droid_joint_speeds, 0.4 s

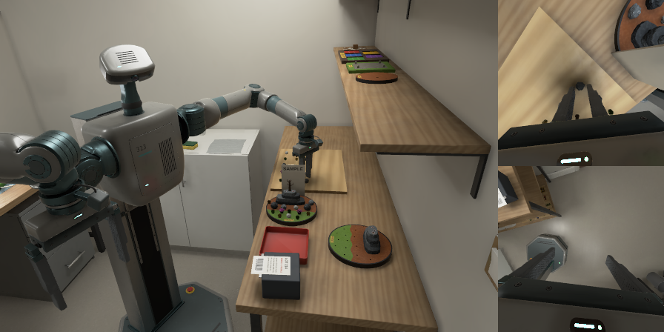R joints -9 120 20 118 -60 84 -147, 433 -443 322, 0 0 -100, 0 -100 0, 128. L joints 89 92 -101 112 86 -78 3, 406 588 45, 0 0 -100, -28 -96 1, 31. Torso joints 718. Base. Camera 975 -660 780, -52 73 -44, 83 55 -6

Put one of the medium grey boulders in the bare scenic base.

[0.00, 0.00, 0.00, 0.00, 0.00, 0.00, 0.00, 0.00, -0.05, -0.04, -0.03, -0.03, -0.02, 0.07, 0.01, 0.76, 0.000, 0.000, 0.000, 0.000]
